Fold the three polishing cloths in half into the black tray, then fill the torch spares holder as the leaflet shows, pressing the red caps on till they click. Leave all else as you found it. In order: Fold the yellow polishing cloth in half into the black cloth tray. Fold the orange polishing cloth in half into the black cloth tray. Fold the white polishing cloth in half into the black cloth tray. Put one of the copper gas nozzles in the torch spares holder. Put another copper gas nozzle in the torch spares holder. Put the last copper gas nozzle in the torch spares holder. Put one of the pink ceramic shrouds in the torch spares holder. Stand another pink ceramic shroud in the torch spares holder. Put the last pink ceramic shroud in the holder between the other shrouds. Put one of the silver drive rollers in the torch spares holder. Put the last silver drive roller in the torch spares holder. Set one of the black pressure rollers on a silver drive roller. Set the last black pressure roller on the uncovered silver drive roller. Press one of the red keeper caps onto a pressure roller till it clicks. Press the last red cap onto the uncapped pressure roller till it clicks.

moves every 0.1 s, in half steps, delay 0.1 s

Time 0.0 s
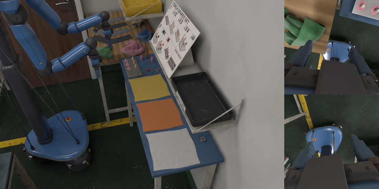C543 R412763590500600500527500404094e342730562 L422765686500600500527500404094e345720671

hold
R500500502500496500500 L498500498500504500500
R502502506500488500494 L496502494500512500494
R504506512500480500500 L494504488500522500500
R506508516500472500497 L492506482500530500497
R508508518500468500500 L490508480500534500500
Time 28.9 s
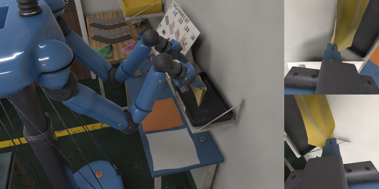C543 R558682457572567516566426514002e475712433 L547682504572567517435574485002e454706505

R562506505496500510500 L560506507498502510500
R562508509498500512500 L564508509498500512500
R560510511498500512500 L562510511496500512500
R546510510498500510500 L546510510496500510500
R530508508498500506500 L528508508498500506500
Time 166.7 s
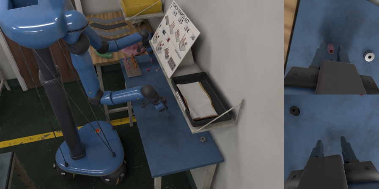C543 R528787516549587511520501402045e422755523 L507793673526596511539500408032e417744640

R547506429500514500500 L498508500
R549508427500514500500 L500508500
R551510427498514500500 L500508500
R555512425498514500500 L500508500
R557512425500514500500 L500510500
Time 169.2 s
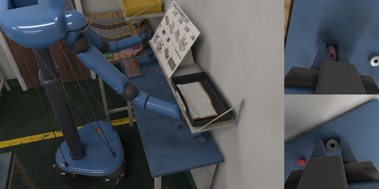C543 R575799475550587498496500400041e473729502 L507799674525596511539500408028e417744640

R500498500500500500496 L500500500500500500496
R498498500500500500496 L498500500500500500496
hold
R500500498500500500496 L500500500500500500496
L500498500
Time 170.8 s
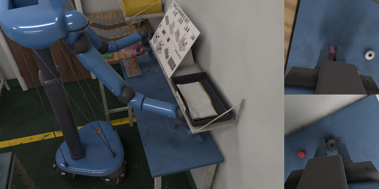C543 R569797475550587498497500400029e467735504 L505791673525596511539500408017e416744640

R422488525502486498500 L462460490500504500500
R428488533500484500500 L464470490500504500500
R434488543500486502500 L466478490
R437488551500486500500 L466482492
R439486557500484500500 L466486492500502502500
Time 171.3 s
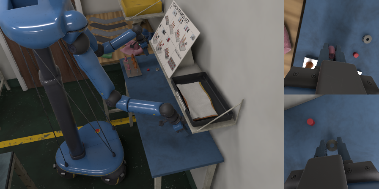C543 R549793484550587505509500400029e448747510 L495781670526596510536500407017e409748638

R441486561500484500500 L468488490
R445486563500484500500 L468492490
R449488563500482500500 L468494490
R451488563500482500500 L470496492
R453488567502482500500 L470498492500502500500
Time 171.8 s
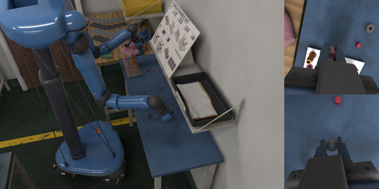C543 R534790500549586512525500403029e432753518 L487778668526596510536500407017e402751636

R455486566502482502500 L470500492
R457486568500482502500 L470500490
R457488570500480500500 L472498490
R457490570502480500500 L470498492
R457490570502480500500 L472498492500502500500
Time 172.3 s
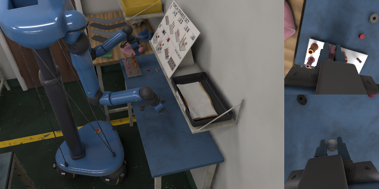C543 R521786520545587521542500409029e420755523 L478778665526596510535500406017e395753633

R459492570500480500500 L472500492
R459494570500482500500 L472500492
R459494570500482500500 L472500492
R459494572502480500500 L472500492
R459498572502480500500 L472502492500502500500
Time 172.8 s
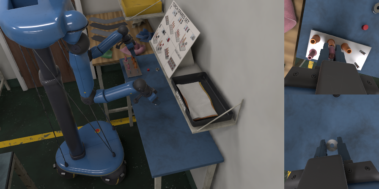C543 R510784539541587528557500418029e410756524 L471778663526596510534500406017e388754630

R459498570500480500500 L472504492
R459498570500480500500 L472504492
R459498572502480500500 L472506492500502500500
R461498572502480500500 L476508494
R461496572502482500500 L480508494
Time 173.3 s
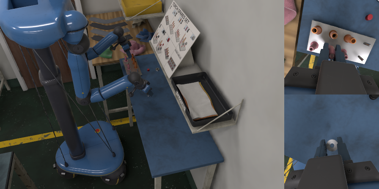C543 R499784559535587536572500430029e403755522 L463780661527596509532500405017e381755627

R461498572500482500500 L484508494
R461500570500484502500 L486512496
R461500570502484502500 L490516498
R461498572502484500500 L492520498
R463498572500486500500 L492526498
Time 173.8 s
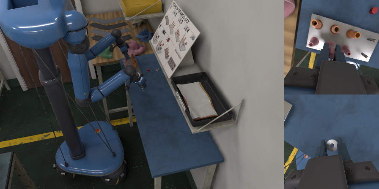C543 R488784579529587541582500442029e403755519 L459783660527596509532500405017e375756625

R465500568500486500500 L494528498
R473500554502490500500 L498522500
R482498536502494500500 L500514500
R490498516
hold
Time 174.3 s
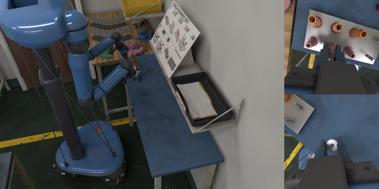C543 R480784594525586544587500450029e407755519 L458789660526596509532500405017e372756624

L500500500
hold
hold
L498500500
L498502498
L498506498
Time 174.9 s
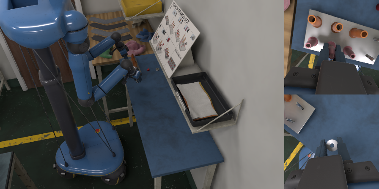C543 R480784594525586544587500450029e407755519 L458789660527596509532500405017e372756624

L500508500
L500510500
L500510500
L500510500
L498510500
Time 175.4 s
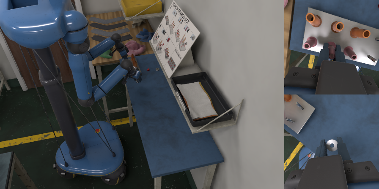C543 R480784594525586544587500450029e407755519 L458792660527596509532500405017e371755624

L498510500
L498512500
L500512498
L500510498
hold
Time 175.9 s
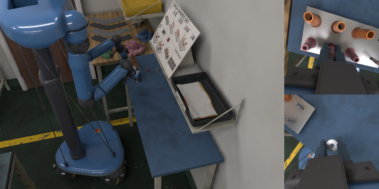C543 R480784594525586544587500450029e407755519 L458795660527596509532500405017e371755623

L498500500
L498500500
hold
L498500500500500500514
hold
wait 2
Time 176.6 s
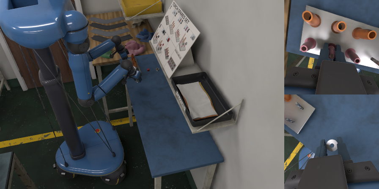C543 R480784594525586544587500450029e407755519 L458795660527596509532500405018e371755623

hold
hold
L500496500
R500500504500498500500 L498484498
R498500508 L498468498500500500503
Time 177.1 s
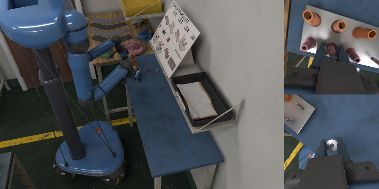C543 R480784594525586544587500450029e407755519 L458795660527596509532500405031e370755623

R494500514 L500446500
R490500522 L508434502500500502509
R486500534500498500500 L522446504500502500500
R480498546 L538466506500506500505
R477498558500496500500 L556480507500512500500
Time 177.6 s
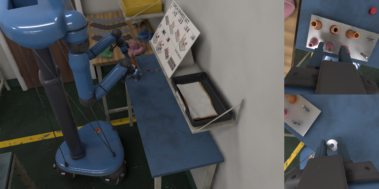C543 R478784600524587544588500452029e409755520 L461781660527596509531500405045e376756625

R473498568500494502500 L572488511500516498500
R471498572500494502500 L576496509500516498500
R471500568500492500500 L574500507500516498500
R473500564502492500500 L572502503500516496500
R473500562502492500500 L570504499500516494500
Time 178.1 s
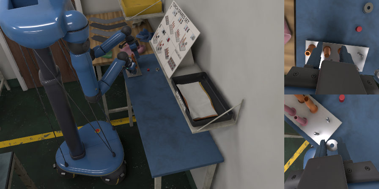C543 R470784619522587545590500457029e415755527 L480779663529596505517500401045e393754632

R477502556 L570510495502518494500
R480506544 L566512493502518494500
R488508528 L550510491500514496500
R492506516 L532508492500510498500
R496502506 L516502496
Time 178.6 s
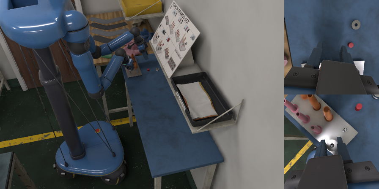C543 R466786631520587546591500459029e418755535 L497782661533594501502500400045e405750635

L504500498
R500498500
hold
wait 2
L498498500
hold
